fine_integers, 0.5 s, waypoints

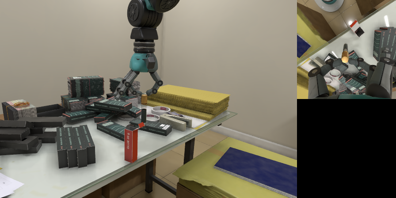R 566 -41 179, 0 0 -100, 46 89 0, 12, tips 0 -17 108, 19 78 115, 0 10 109, -19 78 115. Camera 124 379 335, 68 -68 -26, -70 -71 3
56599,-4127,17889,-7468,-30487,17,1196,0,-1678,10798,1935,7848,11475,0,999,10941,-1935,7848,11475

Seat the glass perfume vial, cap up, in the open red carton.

55137,480,21594,-2160,-31284,-81,0,0,-1460,10723,1935,7815,11499,0,635,10772,-1935,7815,11499
